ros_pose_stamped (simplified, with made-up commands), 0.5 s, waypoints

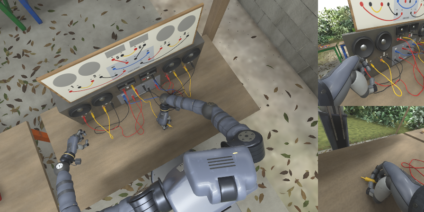R 377 -59 -2, -35 -21 -91, -51 86 0, 0, tips 17 35 106, 19 56 108, 6 43 71, -10 40 63, -21 39 57. L 505 419 206, 16 -57 -81, -93 18 -31, 11, tips 17 -28 106, 17 -66 108, 6 -44 74, -10 -40 66, -21 -39 59. Base. Camera 171 118 1355, 25 -13 -96, -47 -88 0
right_pose: {position: {x: 0.3773, y: -0.0593, z: -0.0023}, orientation: {x: 0.260, y: -0.942, z: 0.055, w: 0.203}}
right_gripper: {position: 0.0000}
right_thumb: {thumb_x: 0.0175, thumb_y: 0.0355, thumb_z: 0.1057}
right_index: {index_x: 0.0188, index_y: 0.0561, index_z: 0.1079}
right_middle: {middle_x: 0.0062, middle_y: 0.0433, middle_z: 0.0705}
right_ring: {ring_x: -0.0099, ring_y: 0.0403, ring_z: 0.0627}
right_little: {little_x: -0.0208, little_y: 0.0392, little_z: 0.0566}
left_pose: {position: {x: 0.5050, y: 0.4190, z: 0.2056}, orientation: {x: 0.570, y: -0.760, z: 0.289, w: 0.113}}
left_gripper: {position: 0.0113}
left_thumb: {thumb_x: 0.0174, thumb_y: -0.0284, thumb_z: 0.1064}
left_index: {index_x: 0.0174, index_y: -0.0657, index_z: 0.1078}
left_middle: {middle_x: 0.0062, middle_y: -0.0437, middle_z: 0.0739}
left_ring: {ring_x: -0.0099, ring_y: -0.0403, ring_z: 0.0661}
left_little: {little_x: -0.0215, little_y: -0.0388, little_z: 0.0592}
base: {forward: 0.0000, left: 0.0000, turn_left: 0.000}

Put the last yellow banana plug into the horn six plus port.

right_pose: {position: {x: 0.3776, y: -0.0599, z: 0.0152}, orientation: {x: 0.235, y: -0.949, z: 0.053, w: 0.201}}
right_thumb: {thumb_x: 0.0205, thumb_y: 0.0594, thumb_z: 0.0895}
right_index: {index_x: 0.0237, index_y: 0.0333, index_z: 0.0904}
right_middle: {middle_x: 0.0062, middle_y: 0.0433, middle_z: 0.0646}
right_ring: {ring_x: -0.0098, ring_y: 0.0413, ring_z: 0.0573}
right_little: {little_x: -0.0211, little_y: 0.0405, little_z: 0.0527}
left_gripper: {position: 0.0114}
left_thumb: {thumb_x: 0.0169, thumb_y: -0.0283, thumb_z: 0.1064}
left_index: {index_x: 0.0174, index_y: -0.0659, index_z: 0.1078}
left_middle: {middle_x: 0.0062, middle_y: -0.0440, middle_z: 0.0739}
left_ring: {ring_x: -0.0099, ring_y: -0.0403, ring_z: 0.0662}
left_little: {little_x: -0.0209, little_y: -0.0390, little_z: 0.0588}
